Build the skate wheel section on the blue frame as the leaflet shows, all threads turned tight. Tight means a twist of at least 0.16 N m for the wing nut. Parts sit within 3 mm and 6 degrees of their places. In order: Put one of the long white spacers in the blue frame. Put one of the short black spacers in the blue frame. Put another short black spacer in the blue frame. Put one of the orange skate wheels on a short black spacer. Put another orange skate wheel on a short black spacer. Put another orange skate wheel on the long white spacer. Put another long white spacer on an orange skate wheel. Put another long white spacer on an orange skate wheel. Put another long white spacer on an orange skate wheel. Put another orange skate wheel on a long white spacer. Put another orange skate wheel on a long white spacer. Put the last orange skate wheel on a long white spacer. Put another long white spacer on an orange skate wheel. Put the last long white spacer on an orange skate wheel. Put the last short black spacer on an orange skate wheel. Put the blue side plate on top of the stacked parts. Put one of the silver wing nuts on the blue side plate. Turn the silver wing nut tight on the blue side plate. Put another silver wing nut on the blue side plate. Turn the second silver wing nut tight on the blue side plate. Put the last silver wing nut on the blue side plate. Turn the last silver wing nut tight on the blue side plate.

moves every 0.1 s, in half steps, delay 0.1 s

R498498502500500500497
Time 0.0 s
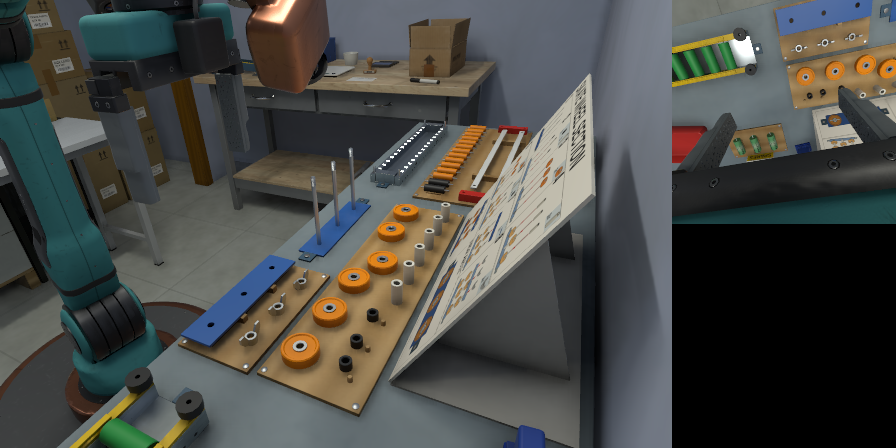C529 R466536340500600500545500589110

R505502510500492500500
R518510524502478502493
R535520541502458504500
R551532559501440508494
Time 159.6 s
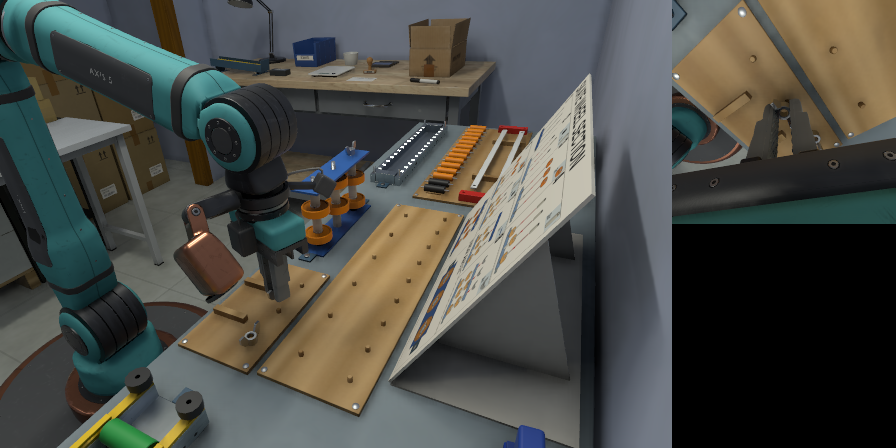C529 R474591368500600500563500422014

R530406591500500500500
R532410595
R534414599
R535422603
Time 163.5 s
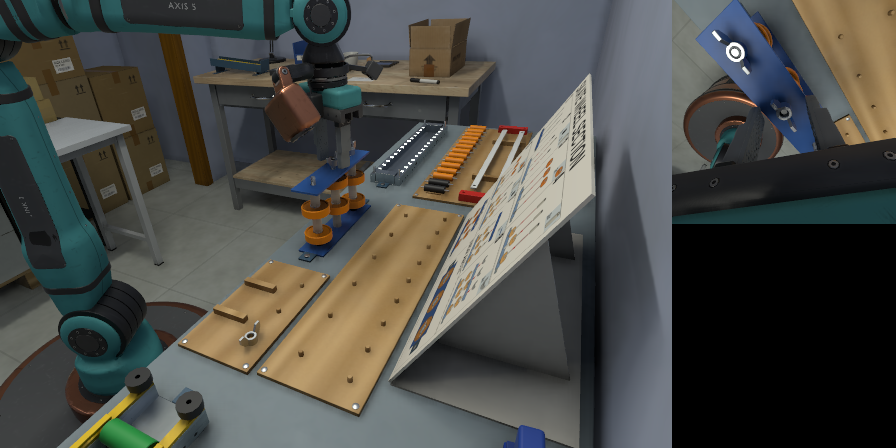C529 R494568425500600500563500422046

R471484506500492500500
R460488493500482500500
R453494492500476500500
R450496502500472500500
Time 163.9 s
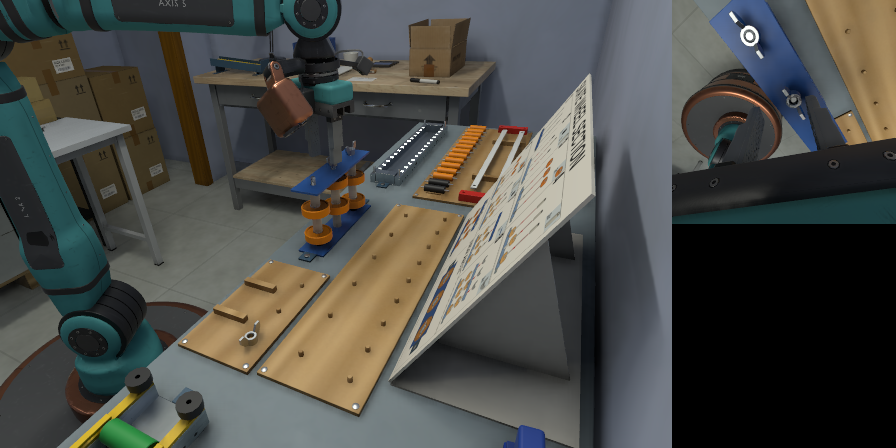C529 R490567426500600500567500426046

R458498521500472500500
R473498536500472500500
R490498541500472500500
R509498541500472500500
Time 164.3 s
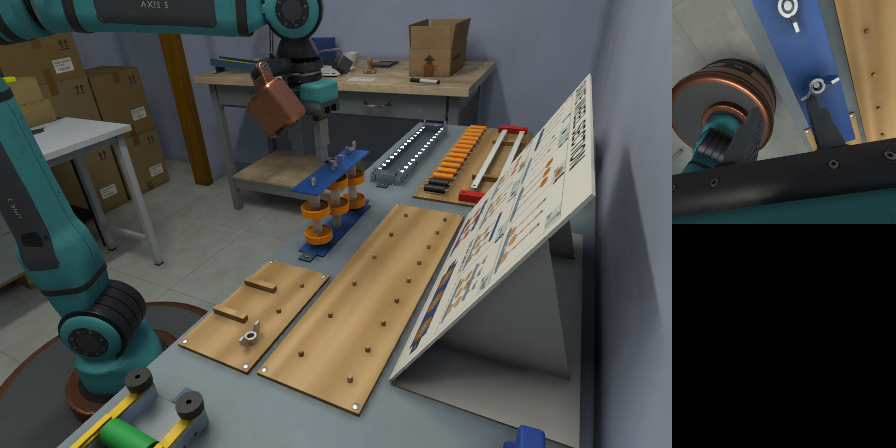C529 R484567429500600500578500437046

R524498530500472500500
R534498523502470500500
R542500502502470500500
R540500481502470500500
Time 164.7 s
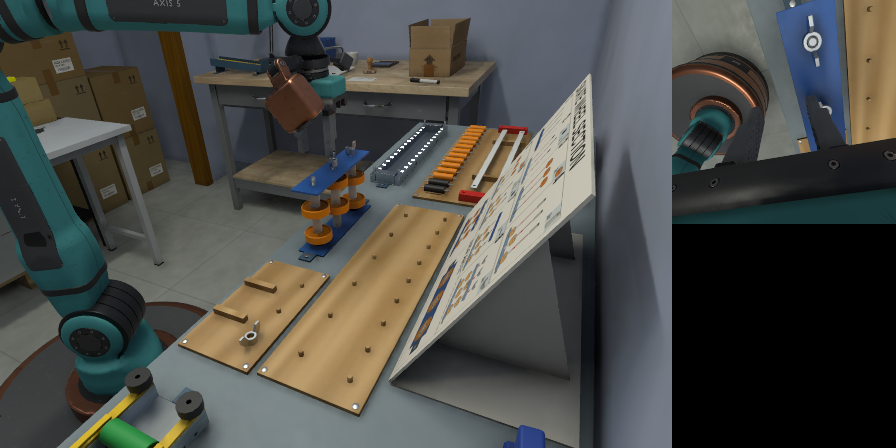C529 R488567433500600500587500451046

R525498462500472500500
R508498451500472498500
R488498447500480498500
R476498448
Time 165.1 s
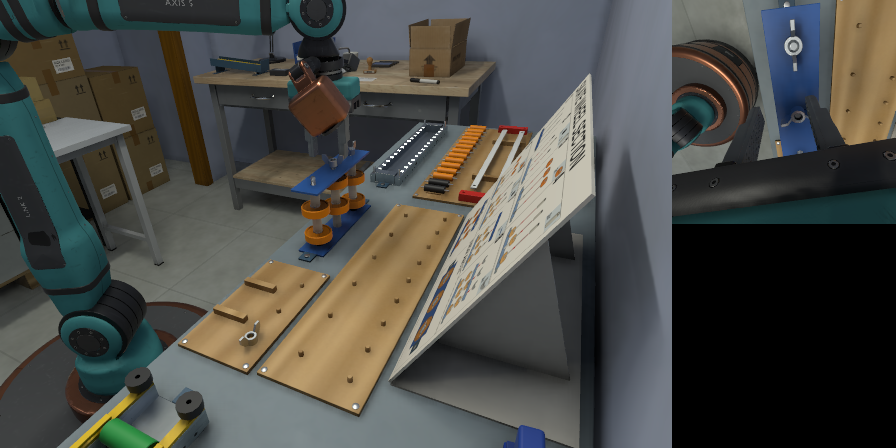C529 R492567428500600500594500466046

R463498463
R451498482
R451498510
R459496531
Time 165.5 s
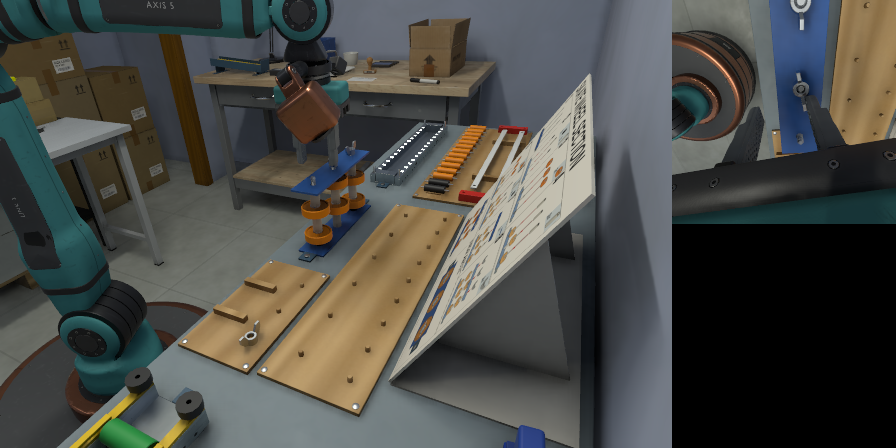C529 R487567422500600500595500468047

R478496546
R498498550
R518500546
R533500539
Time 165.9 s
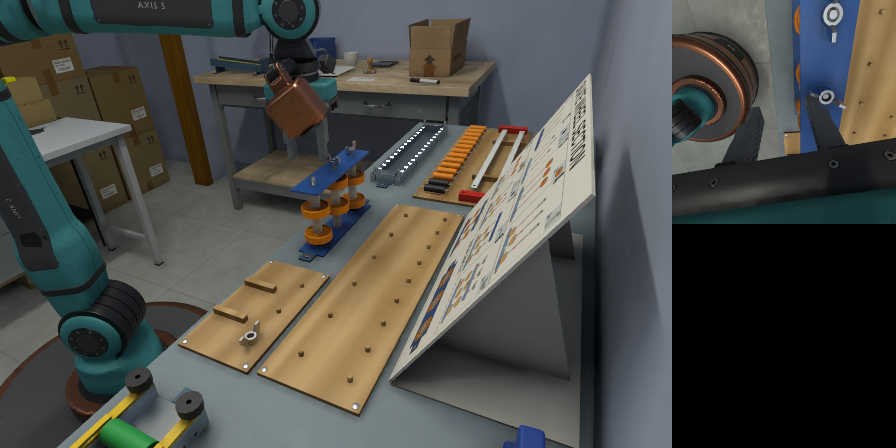C529 R484567429500600500595500468046

R545498518
R547498494
R535498471
R516498457
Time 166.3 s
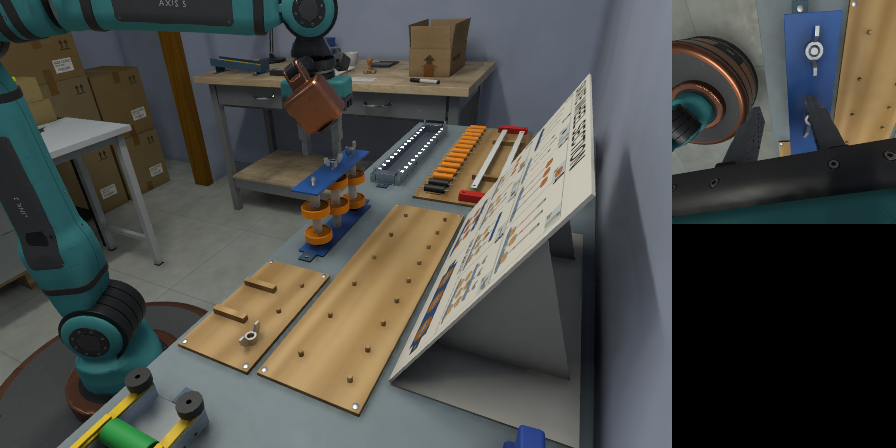C529 R490567431500600500595500468045

R496498450
R480498448
R463498461
R451498482
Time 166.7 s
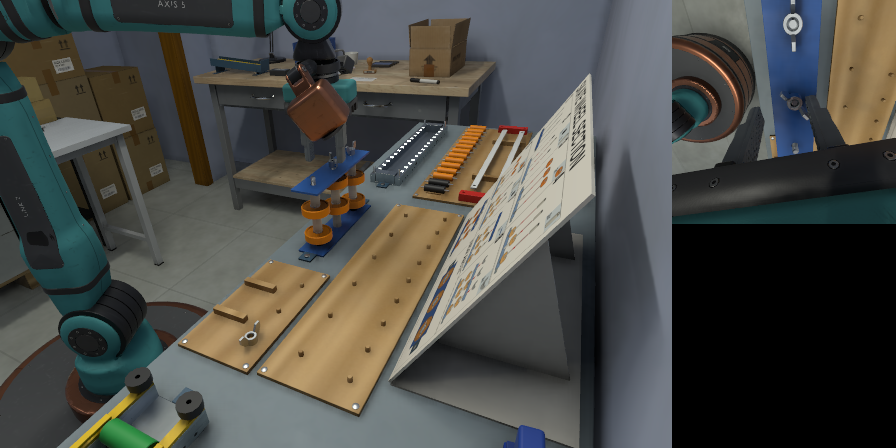C529 R491567424500600501595500468046

R451498510
R461498531
R478498544
R496498550
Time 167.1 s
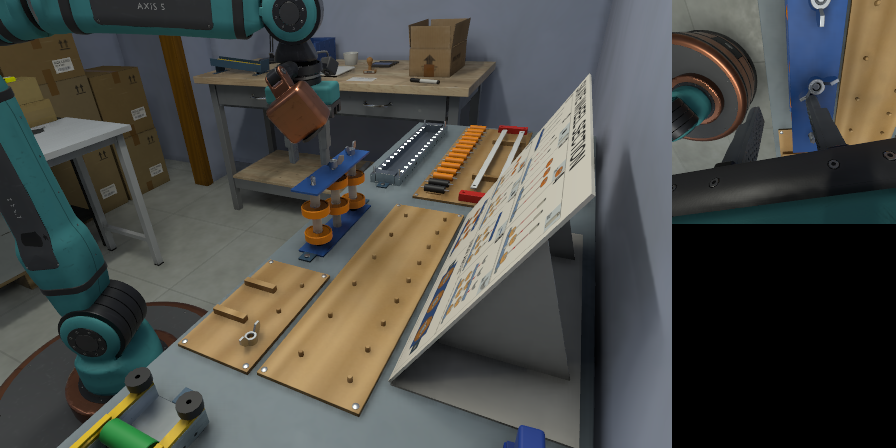C529 R484567425501600500595500468046

R516498546
R533498539
R545498518
R549498494
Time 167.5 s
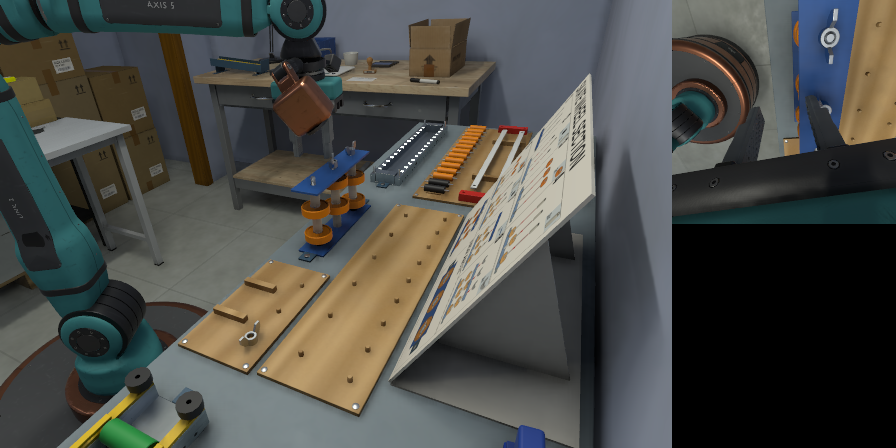C529 R486567431500600500595500468046

R534498473
R516498457
R494498449
R478498448
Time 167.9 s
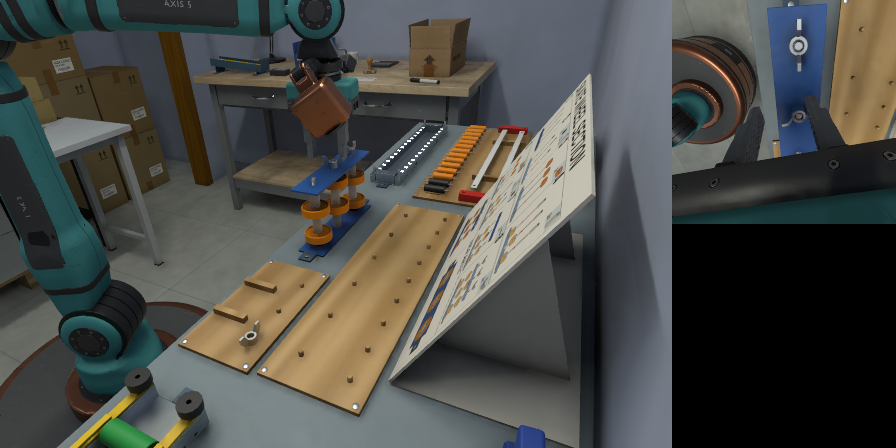C529 R492567429500600500595500468046

R463498461
R452498480
R453498510
R461498531
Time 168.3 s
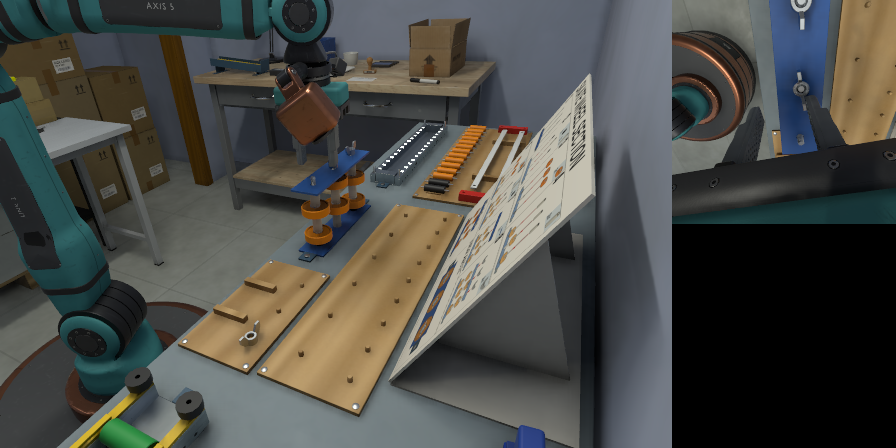C529 R488567422500600501595500468046

R478498546
R496498550
R516498546
R533498539
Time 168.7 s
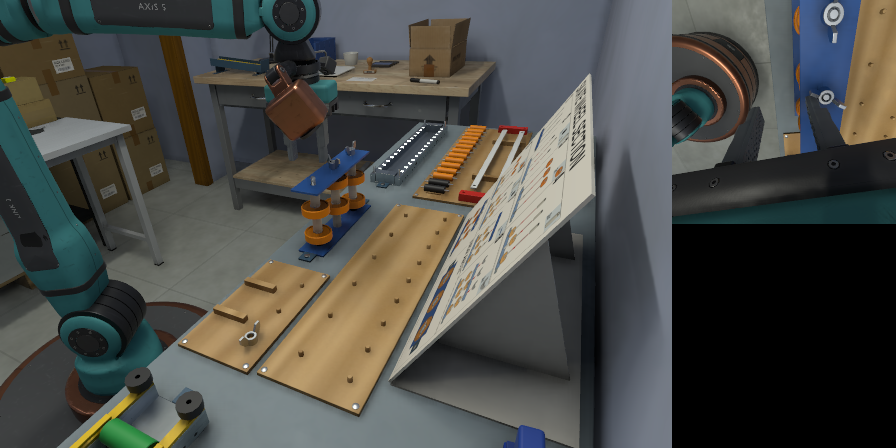C529 R484567429500600500595500468046

R545498518
R549500494
R535502471
R518506457
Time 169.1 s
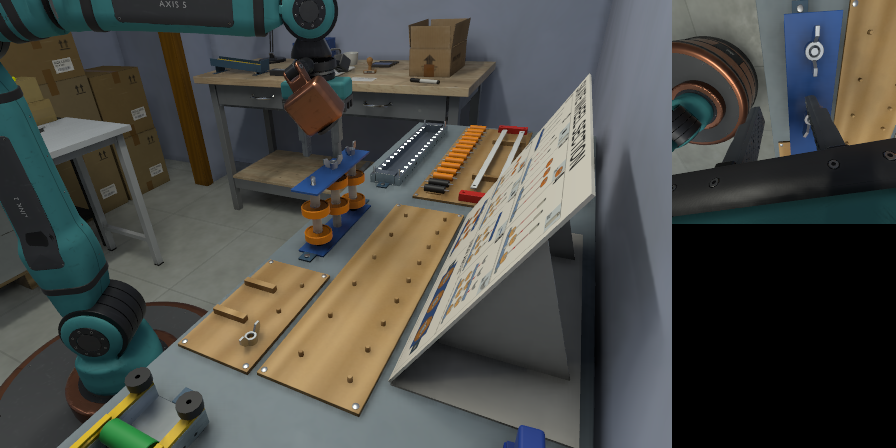C529 R491567431500600500595500468045

R511508461
R513510471
R513508483
R509504493
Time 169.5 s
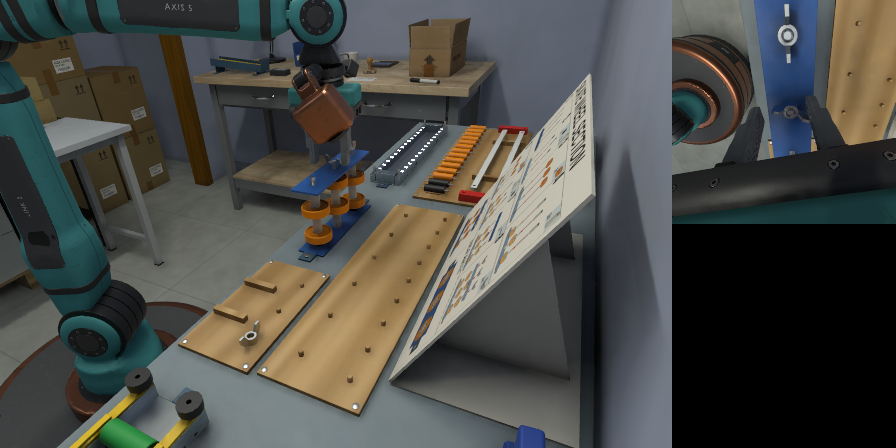C529 R493569426500600500595500468046

hold
R498498500500500500462
hold
hold
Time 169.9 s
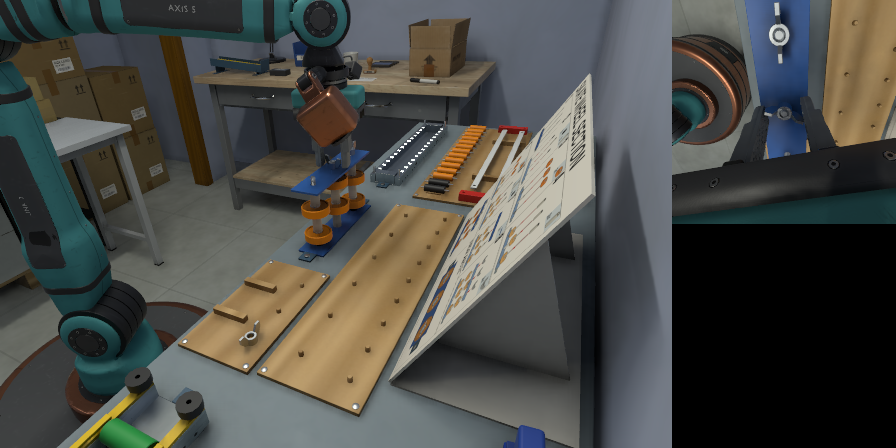C529 R494570425500600500595500468036

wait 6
R496498500
hold
hold
R496498500500524500500
R496498500500550500500
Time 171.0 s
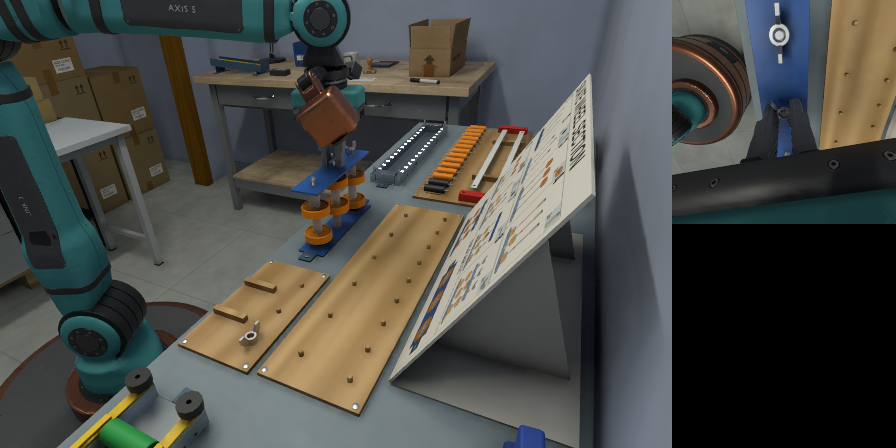C529 R494570425500600500595500468014

R496498500500570500500
R496498500500578500500
R496498500500578500500
R496498500500576500500
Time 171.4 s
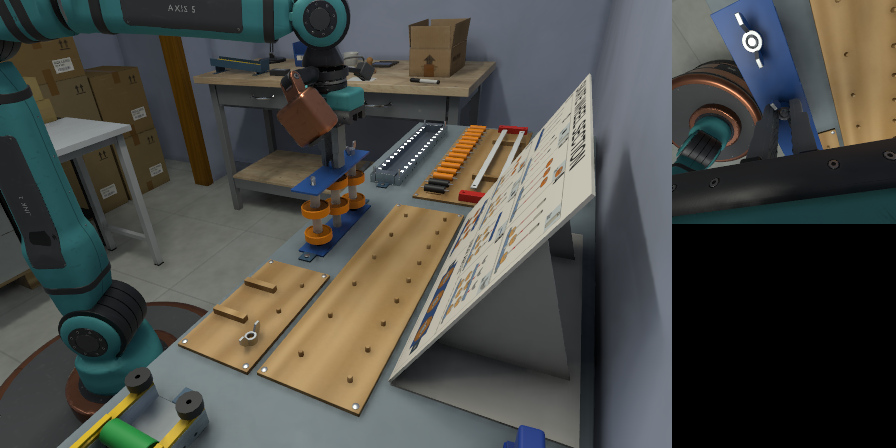C529 R494570425501600500577500437014

R496498500500556502500
hold
hold
R496498500500506500500
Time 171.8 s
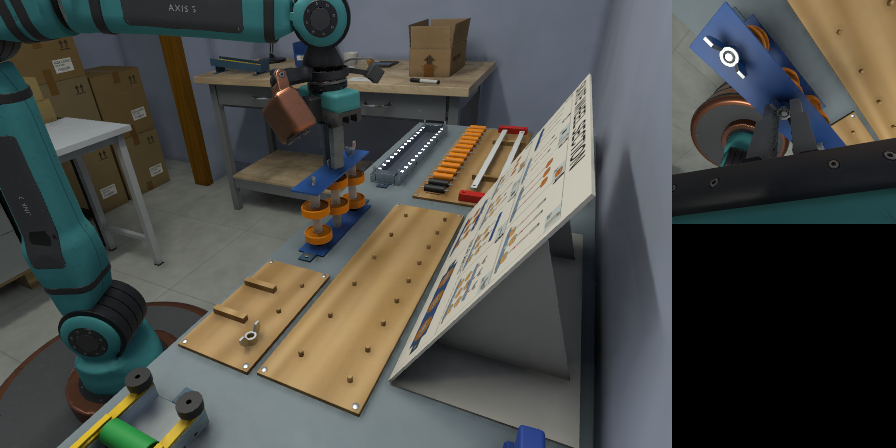C529 R494570425500600500557500418014

hold
hold
hold
R498498500500500500500
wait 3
R498498500500500500520
hold
hold
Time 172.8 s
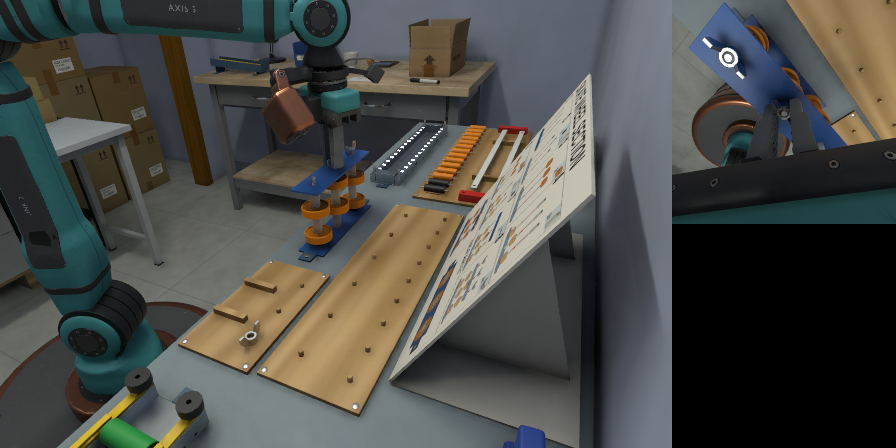C529 R494570425500600500556500417015

hold
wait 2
R496478498500502500500
R491462489
R481448460500500500500
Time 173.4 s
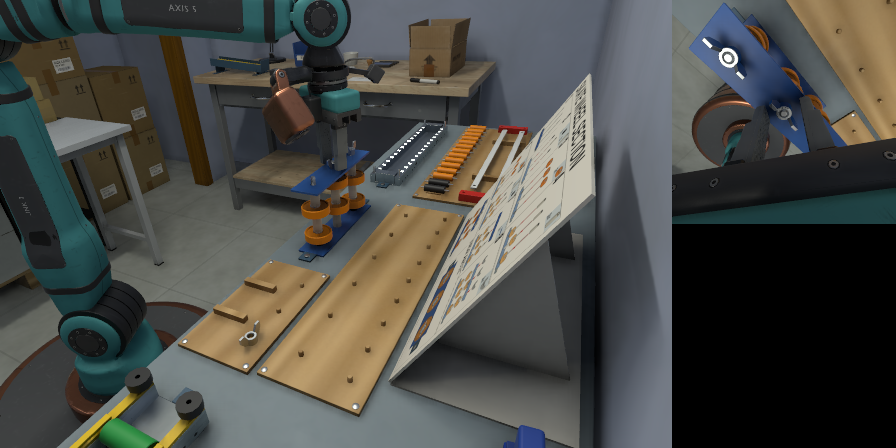C529 R494569425500600500556500417034

R468452429500498500500
R458474398500496500500
R452500382500494500500
R449524373500494500500
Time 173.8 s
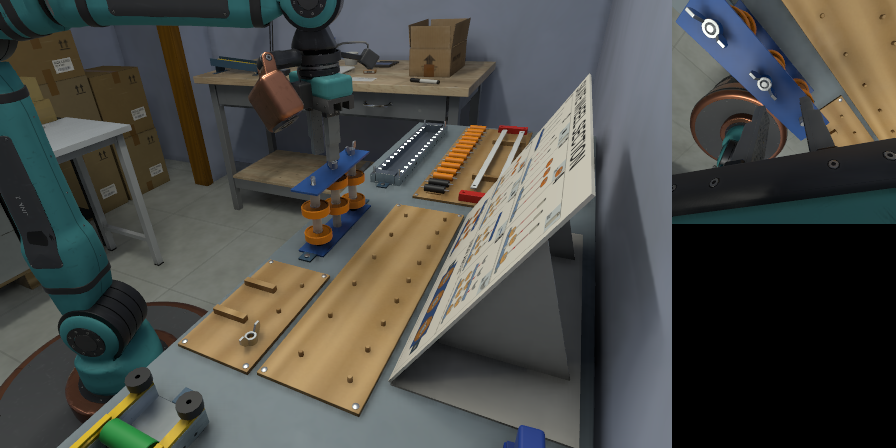C529 R491562416500600500556500417034

R447538371500492500500
R447544371
R447548371498494500500
R449550373498494500500
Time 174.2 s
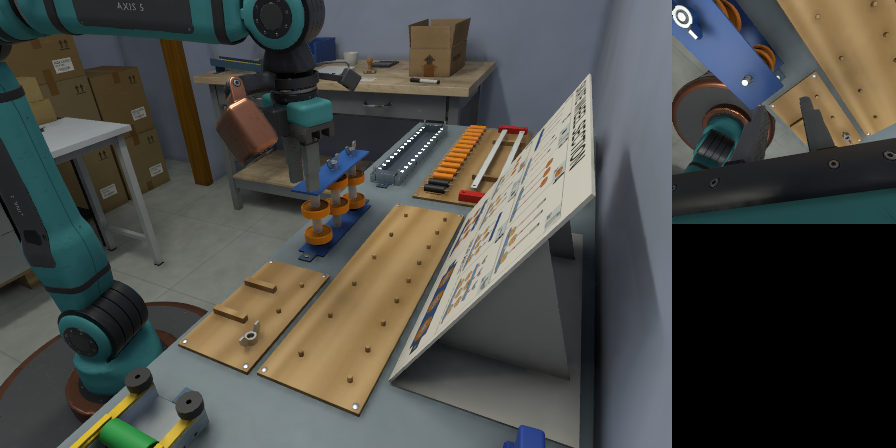C529 R482567395500600501559501420034

R449550373498492500500
R449550373498492500500
R449550373
R448552375498494500500
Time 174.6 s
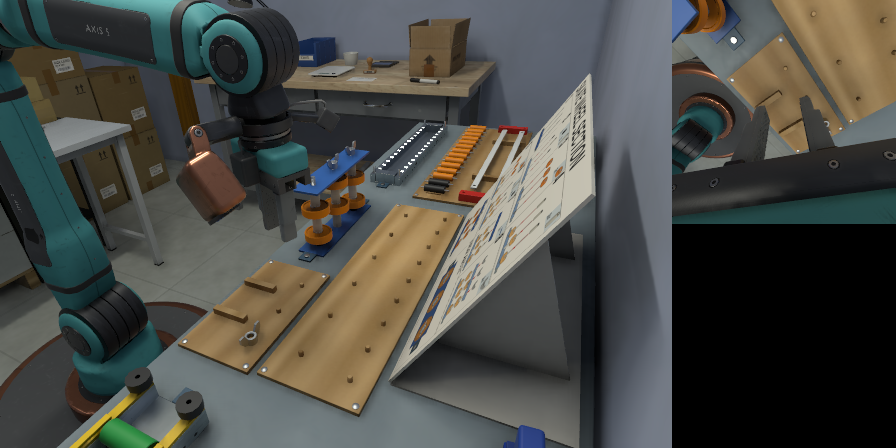C529 R474575375500600501563501422034

R454550384498494500500
R464548409
R475546438498496502500
R485532469
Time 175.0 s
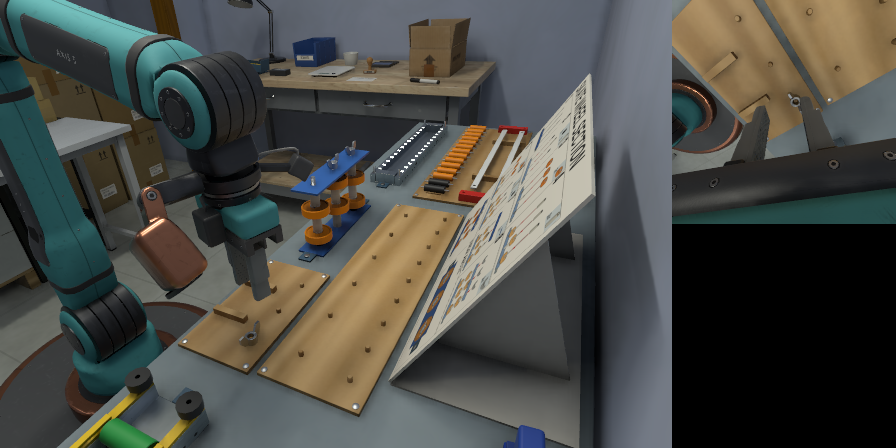C529 R467584356501600501565500424034

hold
R496504498
R498500502498500500500
hold
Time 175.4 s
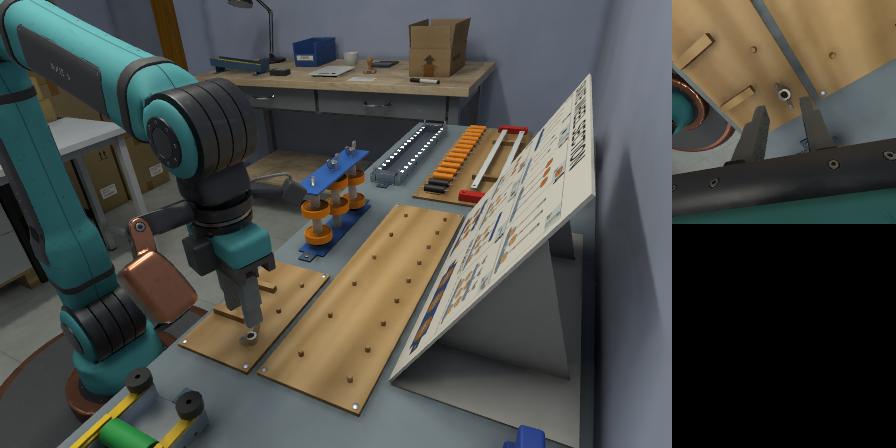C529 R465588352500600501566500425034

hold
R500518502500504500496
R500536502500506500500
R500552500500506500500
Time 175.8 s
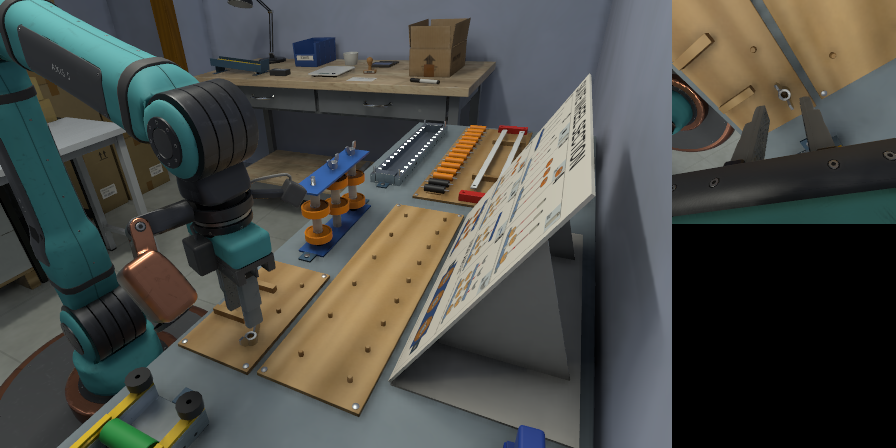C529 R465588352500600500565500424030

R500554500
R500542500500502500500
R498528502
hold
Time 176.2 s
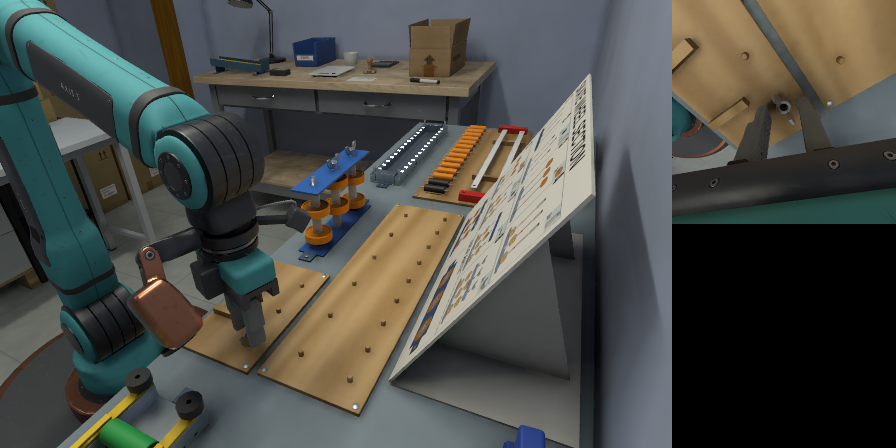C529 R465597352500600500563500423030

hold
hold
R500498502500500500477
hold
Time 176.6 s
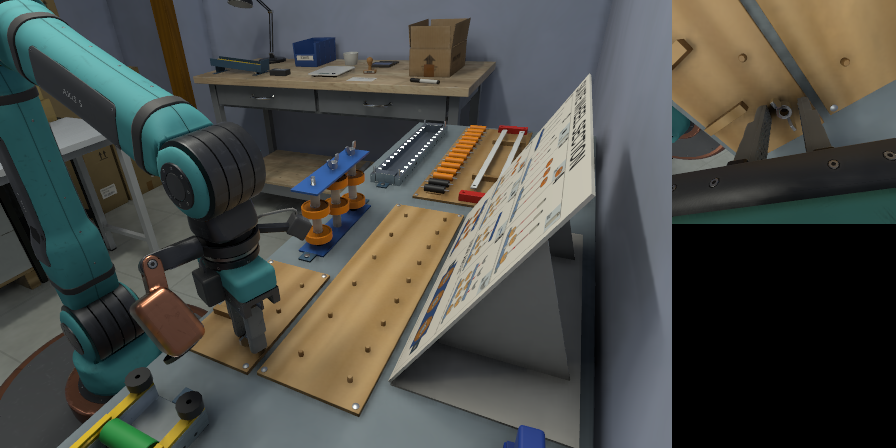C529 R465599352500600500563500422030

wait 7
R500498502
hold
hold
R500480502
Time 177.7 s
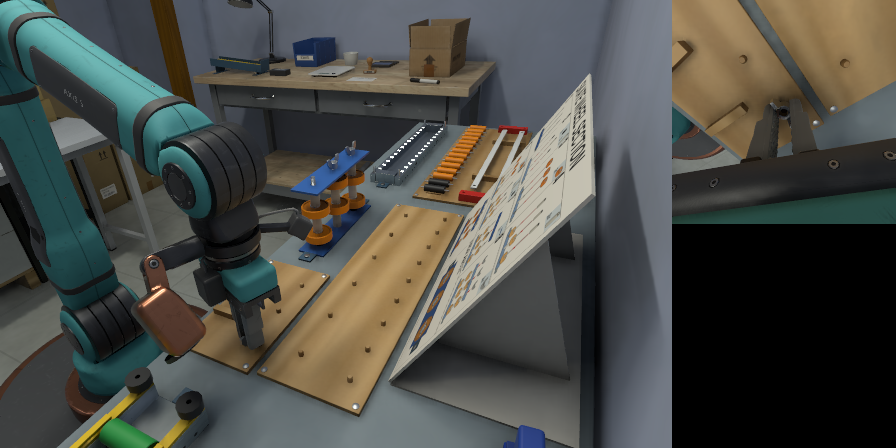C529 R465599352500600500563500422014

R499458506
R508434529
R517418556
R527416585
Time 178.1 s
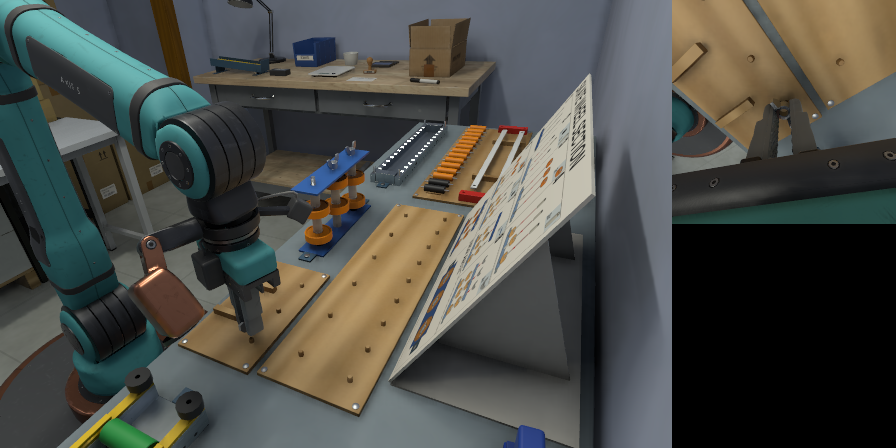C529 R466594353500600500563500422014

R533418603
R537422613
R538424618
R540424618
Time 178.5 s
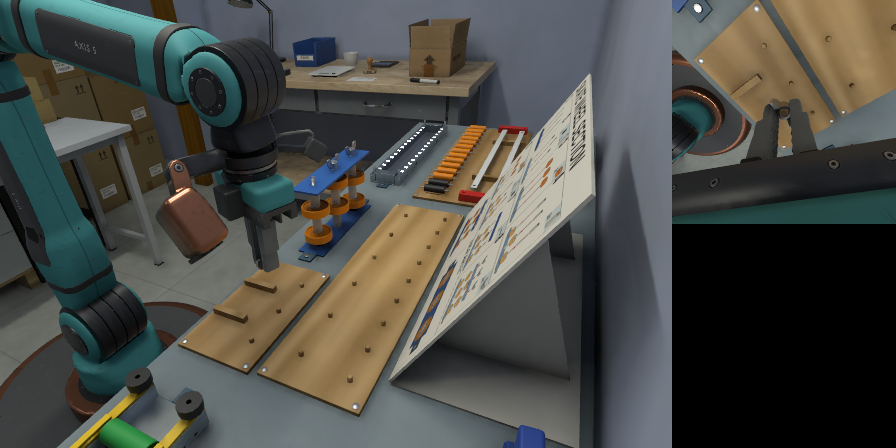C529 R472579370500600499563500422014

R540424620
R540428620
R542434622
R542450624
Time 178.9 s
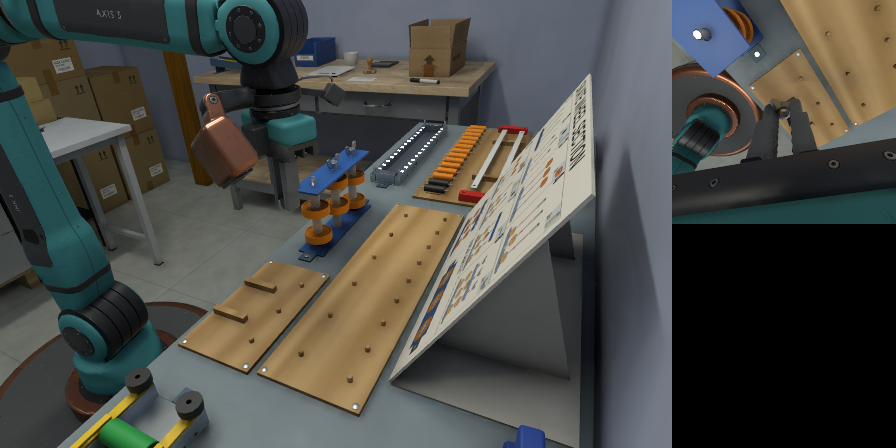C529 R479567389500600499563500422014

R540468620
R530496595
R521518564
R509522533
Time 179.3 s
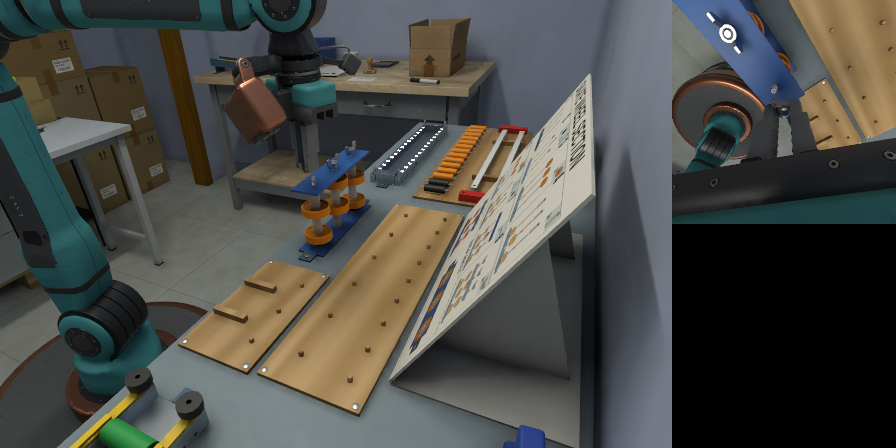C529 R485563407500600499563500422014

hold
hold
hold
hold
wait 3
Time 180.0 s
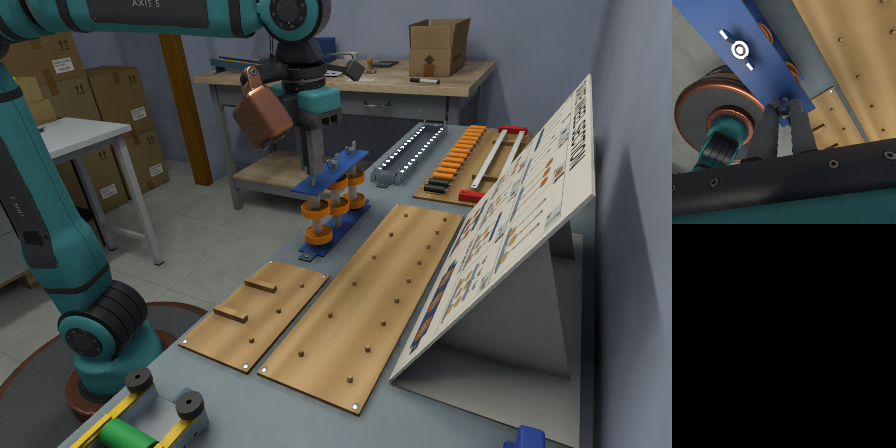C529 R486565410500600500563500422014

hold
R496500498
R494504497
R494508497
R496510498
R496512500
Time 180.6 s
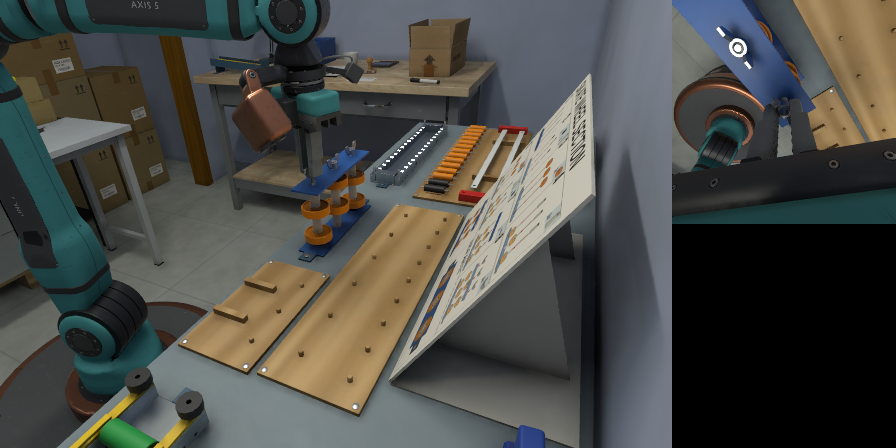C529 R486566409500600500563500422014

R498514500
R498518500
R498518500
hold
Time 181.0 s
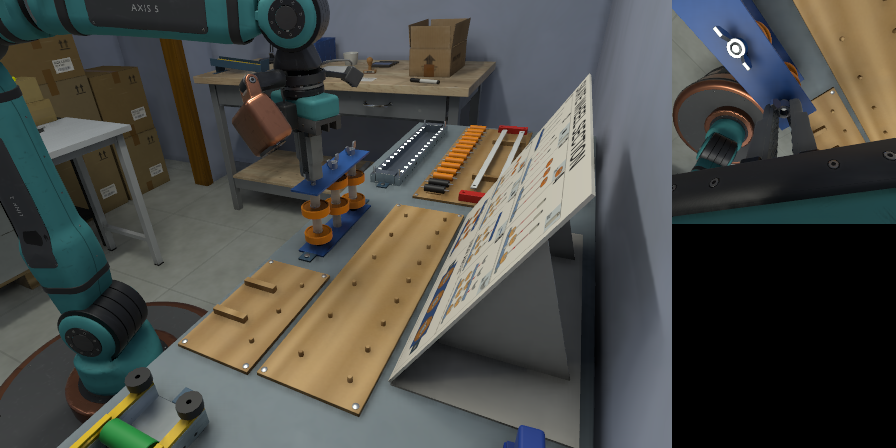C529 R486568409500600500563500422015

hold
R498498500
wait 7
R498498500500500500532
hold
hold
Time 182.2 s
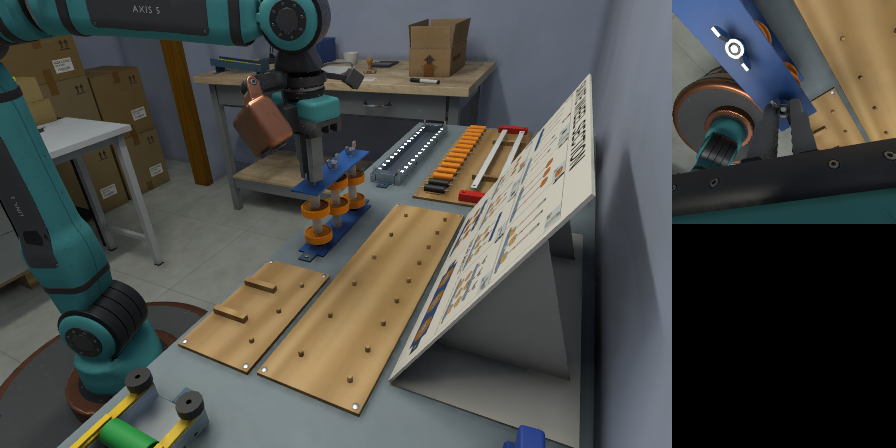C529 R486568409500600500563500422017

hold
hold
R493492507
R487486515
R475484510500494498500
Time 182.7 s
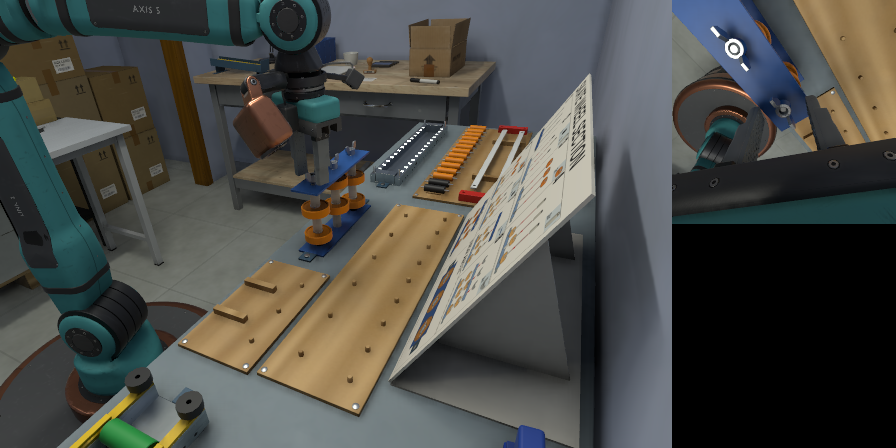C529 R486568409500600500563500422046

R464488495500484498500
R455494490500476500500
R450498500500472500500
R456500518500472500500
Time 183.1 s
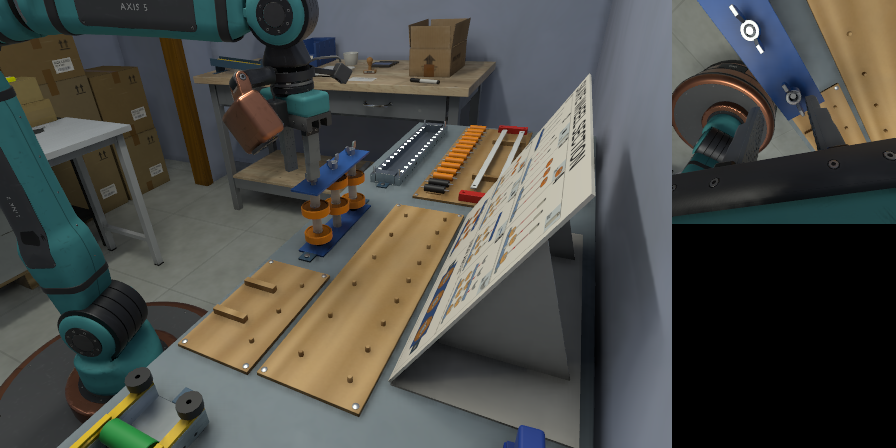C529 R481566410500600500568500427046

R469498534500472500500
R488498541500472500500
R505498541500472500500
R521500534500472500500
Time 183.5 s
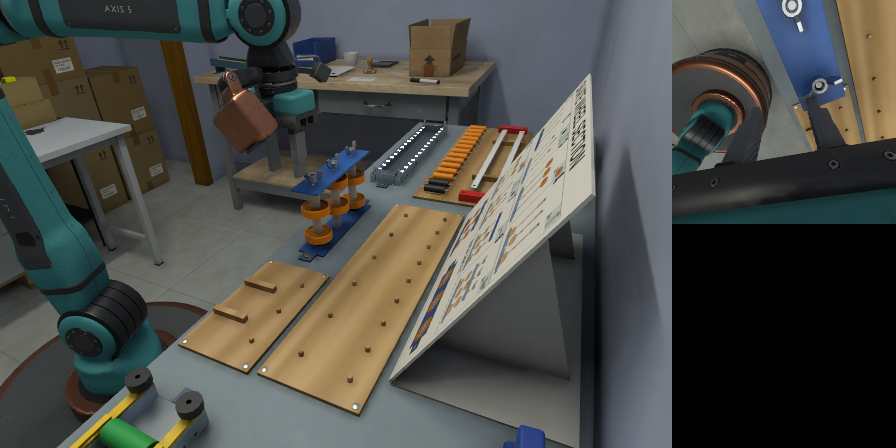C529 R476567413500600500579500438046

R532500525500472500500
R540498507500470500500
R541498485500470500500
R529498466500472500500
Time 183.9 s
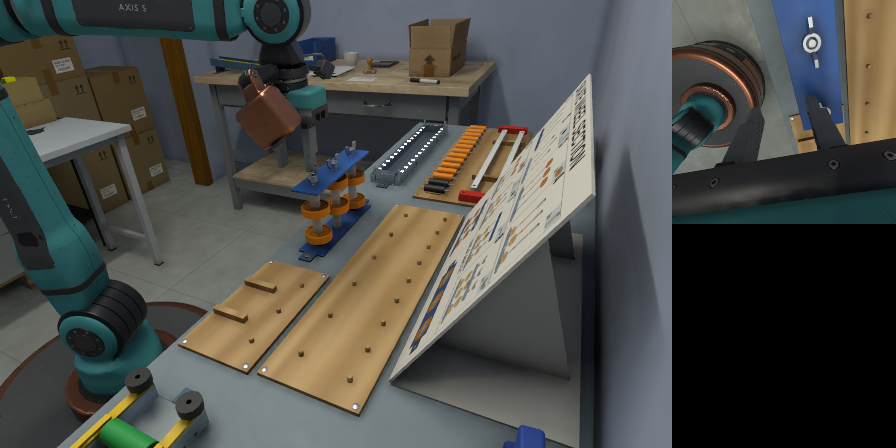C529 R480567418500600500588500452046

R512498453500472500500
R492498447500478500500
R480498446
R465498459
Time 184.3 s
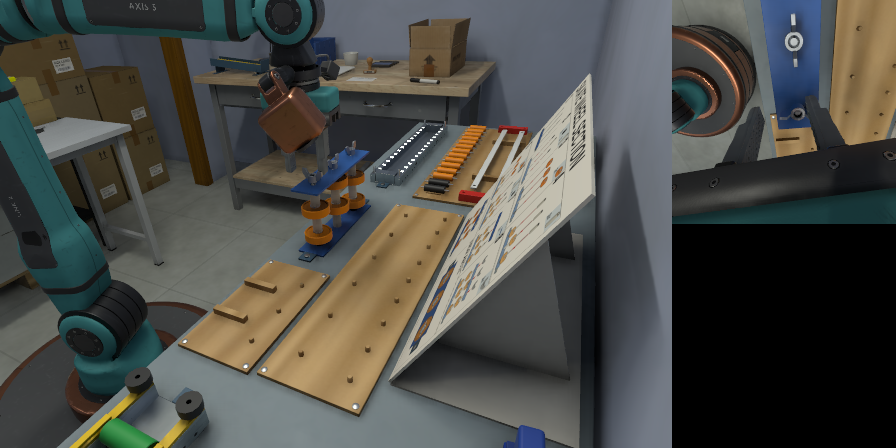C529 R483567412500600500594500466046

R454498478
R451498506
R458498527
R474498542
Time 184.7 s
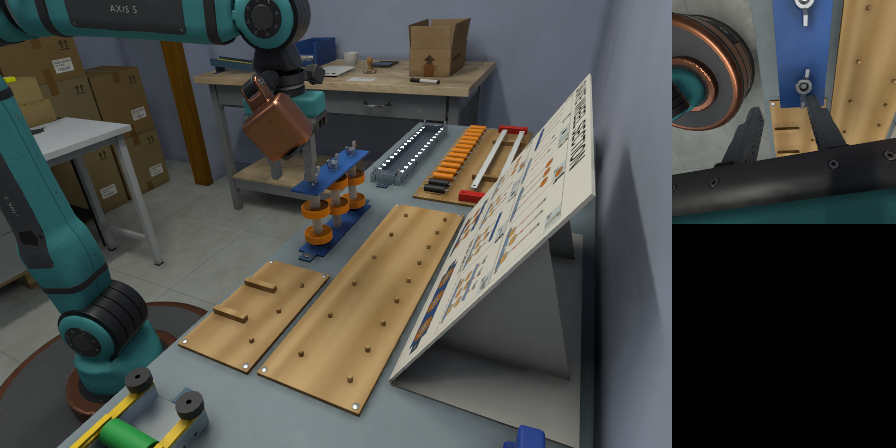C529 R478567407500600500595500468046

R492498549500500500500
R514498547
R531498541
R544498524
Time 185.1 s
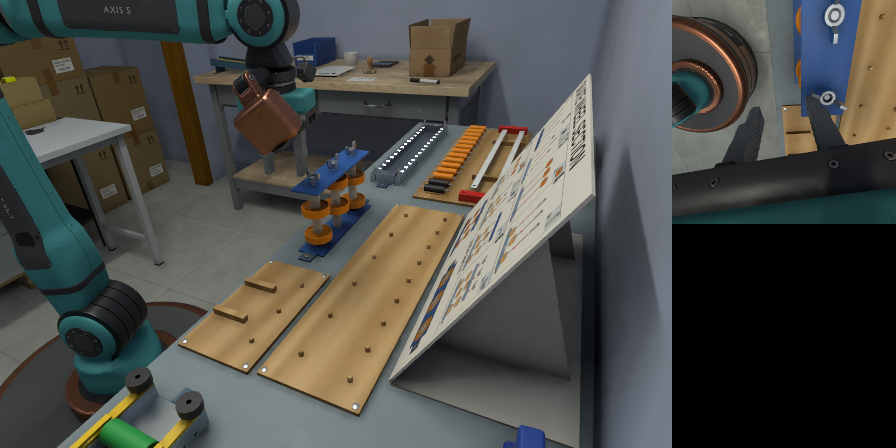C529 R475567414500600500595500468046

R548500500
R538500477
R521500460
R498498450
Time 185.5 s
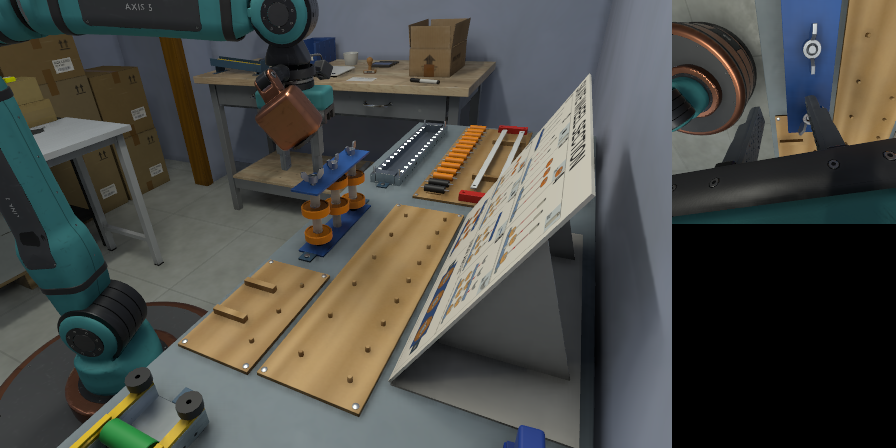C529 R482567415499600500595500468046

R482496446
R465498459
R454498478
R451498506
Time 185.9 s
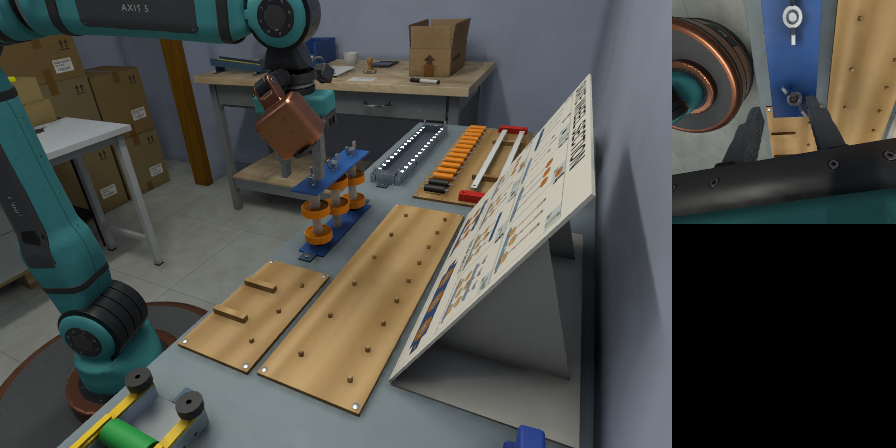C529 R482567408500600500595500468046

R458498527
R474498542
R492498549
R514498547
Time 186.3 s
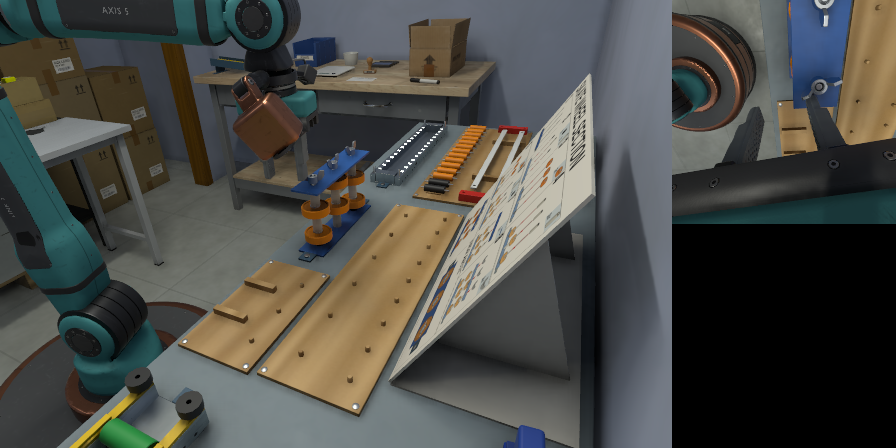C529 R475567410500600500595500468046

R531498541
R544498524
R548498500
R538498477
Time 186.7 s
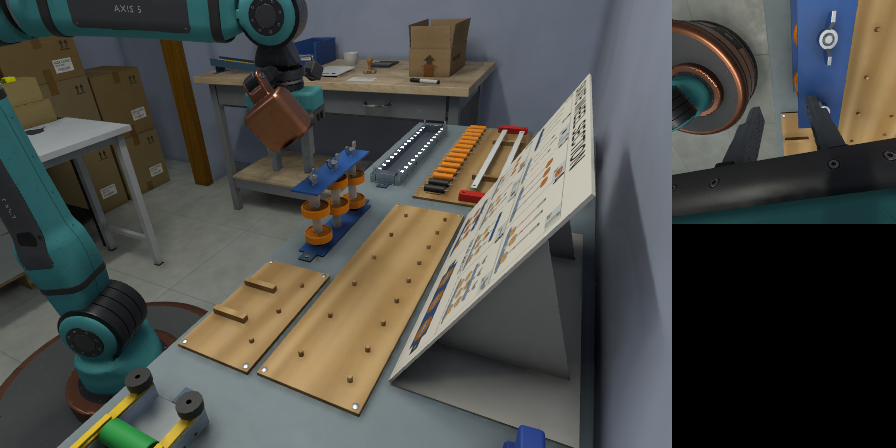C529 R478567416500600500595500468046

R521500460
R498500450
R482498446
R465498459
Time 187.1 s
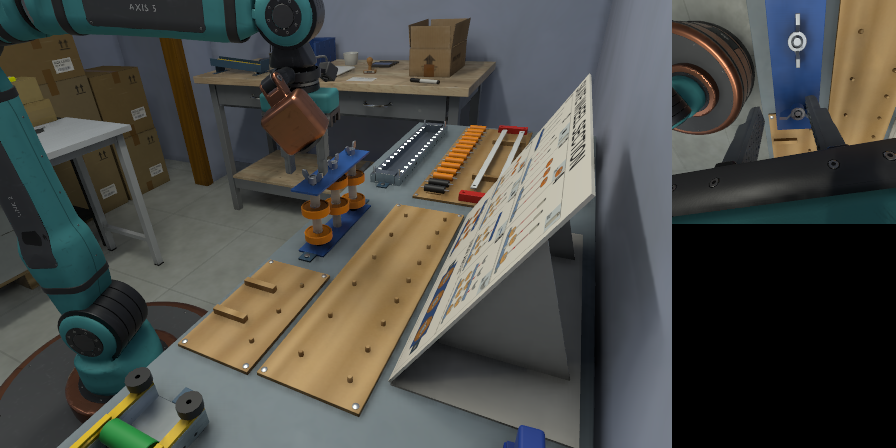C529 R483567412500600500595500468046

R454498478
R451498506
R457498529
R474498542
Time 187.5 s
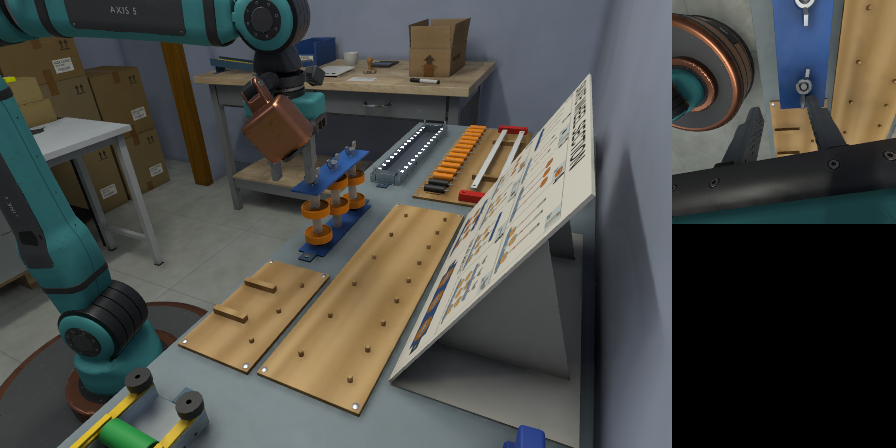C529 R478567407500600500595500468046

R492498549
R514498547
R533498541
R544498522
